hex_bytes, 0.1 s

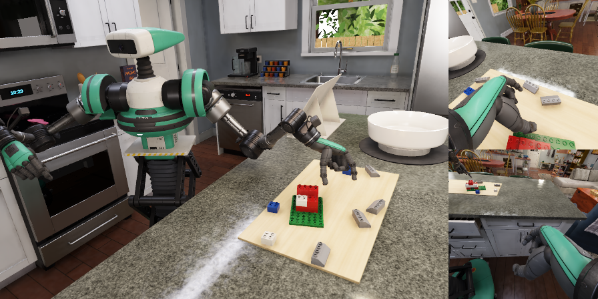R -594 391 891, 40 87 29, 57 1 -82, 31, tips 15 15 124, 15 79 125, 7 44 74, -10 40 66, -21 39 60. L 318 445 835, 9 88 -46, -98 -1 -20, 54, tips 15 1 124, 15 -93 125, 6 -43 74, -10 -40 66, -22 -39 60. Base. Camera 1468, -3 36 93, 100 7 0

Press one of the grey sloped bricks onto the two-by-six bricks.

800800800800800800ABF80080080080080080080080080080080080080080080082F76684486E82373B6FC800800800800800800800800800800800800800800800800800800
